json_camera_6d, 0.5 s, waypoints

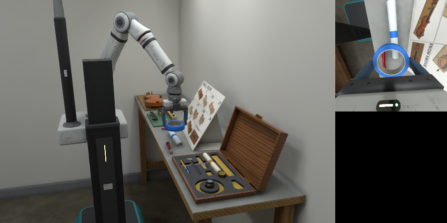R 36 60 1410, 1 96 29, 97 -7 21, 99. Base. Camera 582, -1 -96 -29
{"arm": {"position": [0.036, 0.060, 1.410], "rotation": [-0.226, -0.283, 0.932, 0.974, -0.074, 0.214], "gripper": 0.099}, "base": [0.000, 0.000, 0.000]}

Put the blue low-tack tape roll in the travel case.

{"arm": {"position": [0.036, 0.060, 1.409], "rotation": [-0.226, -0.284, 0.932, 0.974, -0.074, 0.214], "gripper": 0.095}, "base": [-0.046, 0.000, -0.003]}
